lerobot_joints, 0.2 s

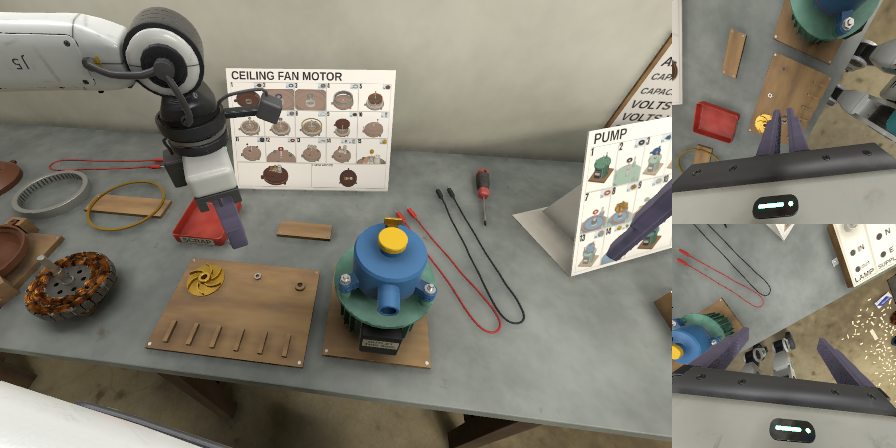R joints 107 62 -81 114 -72 108 -94, 380 -280 308, 0 0 -100, -50 -86 0, 128. L joints 114 57 -110 118 -78 84 6, 397 248 202, 0 -1 -100, -78 -62 0, 12. Torso joints 373. Base. Head 15 48. Camera 146 21 560, 65 17 -74, 26 -97 0
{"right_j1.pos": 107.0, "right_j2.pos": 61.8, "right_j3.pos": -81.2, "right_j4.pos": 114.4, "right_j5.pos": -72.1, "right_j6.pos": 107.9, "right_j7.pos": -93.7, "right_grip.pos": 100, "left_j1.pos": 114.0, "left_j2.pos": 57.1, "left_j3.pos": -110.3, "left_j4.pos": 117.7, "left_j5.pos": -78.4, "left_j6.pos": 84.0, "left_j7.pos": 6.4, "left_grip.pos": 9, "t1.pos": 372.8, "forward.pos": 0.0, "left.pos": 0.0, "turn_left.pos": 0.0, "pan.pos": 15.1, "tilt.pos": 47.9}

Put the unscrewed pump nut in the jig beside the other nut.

{"right_j1.pos": 107.1, "right_j2.pos": 61.8, "right_j3.pos": -81.2, "right_j4.pos": 114.4, "right_j5.pos": -72.2, "right_j6.pos": 107.9, "right_j7.pos": -93.7, "right_grip.pos": 100, "left_j1.pos": 108.1, "left_j2.pos": 58.5, "left_j3.pos": -114.5, "left_j4.pos": 119.1, "left_j5.pos": -86.0, "left_j6.pos": 77.6, "left_j7.pos": 6.5, "left_grip.pos": 0, "t1.pos": 372.6, "forward.pos": 0.0, "left.pos": 0.0, "turn_left.pos": 0.0, "pan.pos": 15.3, "tilt.pos": 47.8}
